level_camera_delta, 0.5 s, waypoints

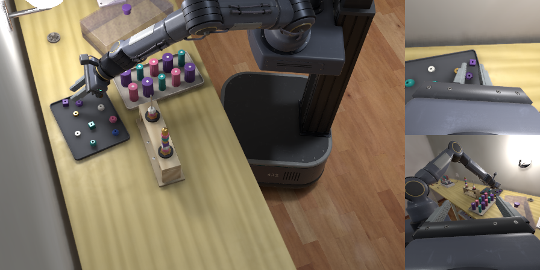R 116 1237 1527, -39 10 -92, -92 6 39, 110. L -348 1477 1097, -73 67 -14, -19 0 98, 28. Base. Camera 1537, 3 84 54, 100 -3 0

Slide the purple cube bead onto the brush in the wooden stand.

R500500500 L466530495
